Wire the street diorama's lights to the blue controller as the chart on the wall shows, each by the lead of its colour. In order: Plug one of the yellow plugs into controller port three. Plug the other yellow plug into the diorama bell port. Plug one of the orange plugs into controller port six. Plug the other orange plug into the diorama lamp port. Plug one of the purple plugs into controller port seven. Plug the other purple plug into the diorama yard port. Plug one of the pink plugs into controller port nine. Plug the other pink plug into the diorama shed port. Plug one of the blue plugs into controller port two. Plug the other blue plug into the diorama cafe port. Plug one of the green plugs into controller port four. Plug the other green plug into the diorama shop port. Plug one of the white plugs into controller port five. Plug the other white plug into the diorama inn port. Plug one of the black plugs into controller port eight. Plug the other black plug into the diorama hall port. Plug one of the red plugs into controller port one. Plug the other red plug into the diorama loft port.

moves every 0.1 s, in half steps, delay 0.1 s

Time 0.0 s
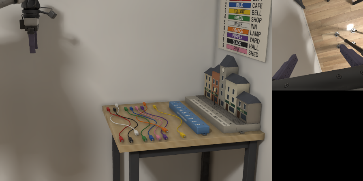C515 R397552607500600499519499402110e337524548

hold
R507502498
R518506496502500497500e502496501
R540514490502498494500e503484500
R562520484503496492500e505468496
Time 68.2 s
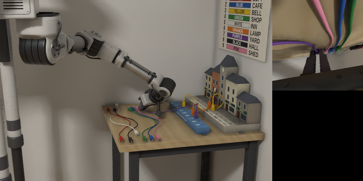C515 R506626652456560567416500446011e454544613

R528420483492488480500
R550422464489482473500
R571432451488480468500
R577444445488480468500
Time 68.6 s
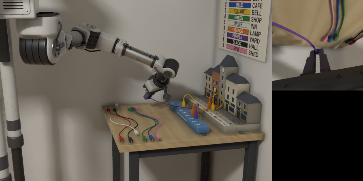C515 R514610647461572558423510437011e451538614

R578448443488480468500e529486488
R578450443486480467500e528486490
R580450445486480467500e531494489
R578450443486480467500
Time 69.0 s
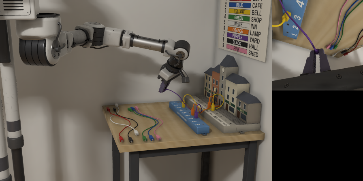C515 R531599634473585545437520425011e457535612

R576452442486480467500
R577454445488480468500e533494486
R581454450488480468500e537490484
R584456452486480467500e533496483
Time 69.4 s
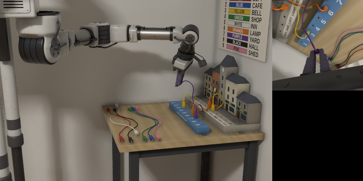C515 R548589622488593534455525414011e463534610

R590464461486480467500e535500480
R595472469486480467500
R597478473488480468500
R596484470489480466500
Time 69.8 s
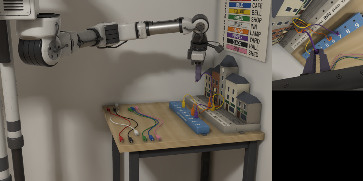C515 R567581614507597523475524406011e472534605

R586492453487480465500
R572500435487480465500e511518490
R556508422489480466500
R545514413489480466500
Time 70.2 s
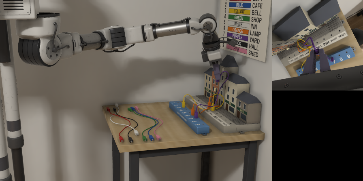C515 R585580603528594517496519402011e479538600

R539530415486480467500
R534548427486480467500
R522576455486480467500e474570507
R509596482488482468500
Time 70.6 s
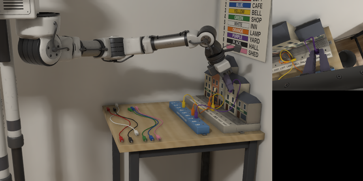C515 R593588585548587514514508401011e478548600

R504600498491488477500
R502592501495494489500
R502570501e493534493
R499546502
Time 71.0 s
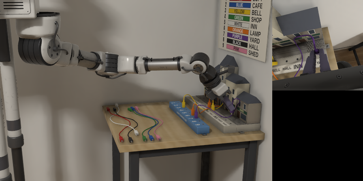C515 R593609584558580513522500402011e472564600

R499520502
hold
R500500500
hold
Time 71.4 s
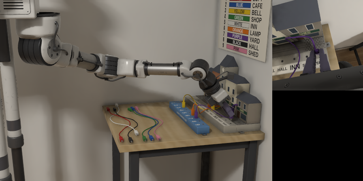C515 R593613585558580513522500402011e472566600

hold
R498506499
R496512495
R496518495
R498520499
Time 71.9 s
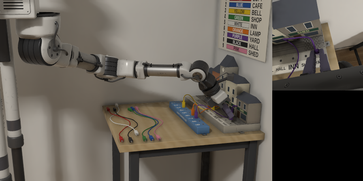C515 R593614584558580513522500402011e471567600

R500520500
R500518500
R502524501
R502530501
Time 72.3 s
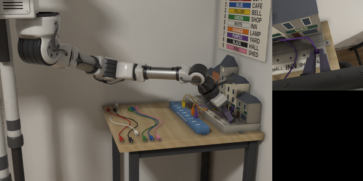C515 R593617584559580513522500402011e471569599

R502530501
hold
hold
R500512500
R500502500499500504510
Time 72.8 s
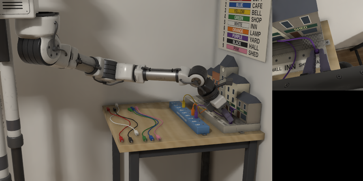C515 R593618584560579513522500402011e471570599

hold
R500500500
hold
hold
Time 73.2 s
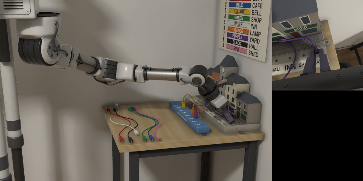C515 R593618584558580513522500402016e471570599

hold
R497496501e498492503
R483478496e487488513
R468458494498498499500e477484521
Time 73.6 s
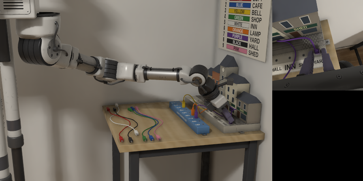C515 R593618584558580513522500402021e471569599

R459446490489492505500
R454444489480484513511
R449450483471478519500
R442458483465472525500
